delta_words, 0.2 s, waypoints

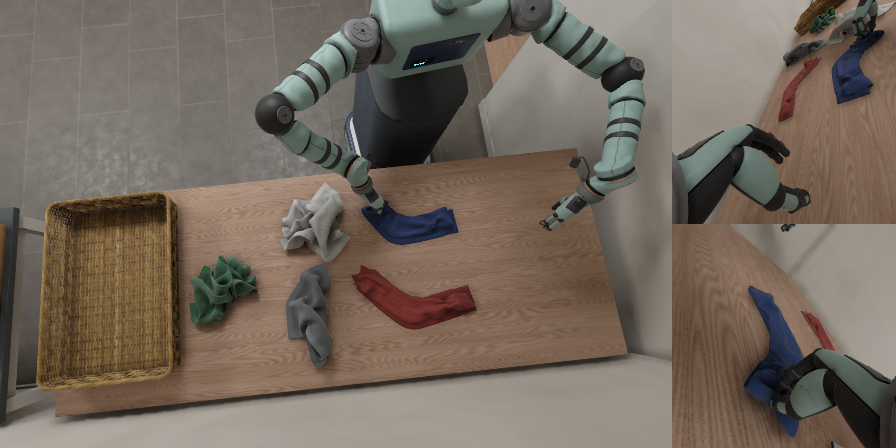R 111 1165 294, 2 100 -3, 65 -3 -76, 0, tips 13 33 104, 18 44 105, 4 44 104. L 604 1035 230, -1 100 0, 61 0 79, 46, tips 13 -10 105, 18 -69 106, 3 -69 106. Base. Camera 1186, -1 98 20, 100 1 0

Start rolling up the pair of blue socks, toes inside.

R right 0t501512496i499492497m500497499 L right 0 open 1t500500500i500500500m500500500 B500500500
